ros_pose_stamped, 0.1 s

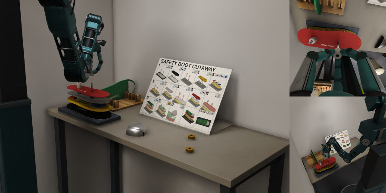R 348 301 290, 0 0 -100, -17 -99 0, 16, tips 0 -17 152, 15 8 152, -13 7 152. Base. Camera -418 -1321 662, 53 80 -27, 84 -55 0
pose: {position: {x: 0.3480, y: 0.3015, z: 0.2897}, orientation: {x: 0.996, y: -0.085, z: 0.001, w: 0.001}}
gripper: {position: 0.0159}
thumb: {thumb_x: 0.0000, thumb_y: -0.0173, thumb_z: 0.1517}
index: {index_x: 0.0146, index_y: 0.0084, index_z: 0.1519}
middle: {middle_x: -0.0125, middle_y: 0.0072, middle_z: 0.1522}
base: {forward: 0.0000, left: 0.0000, turn_left: 0.000}

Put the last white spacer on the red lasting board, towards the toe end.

pose: {position: {x: 0.3476, y: 0.3001, z: 0.2784}, orientation: {x: 0.996, y: -0.085, z: 0.001, w: 0.001}}
gripper: {position: 0.0014}
thumb: {thumb_x: 0.0000, thumb_y: -0.0075, thumb_z: 0.1469}
index: {index_x: 0.0035, index_y: 0.0004, index_z: 0.1458}
middle: {middle_x: -0.0005, middle_y: -0.0018, middle_z: 0.1452}
base: {forward: 0.0003, left: 0.0000, turn_left: 0.000}
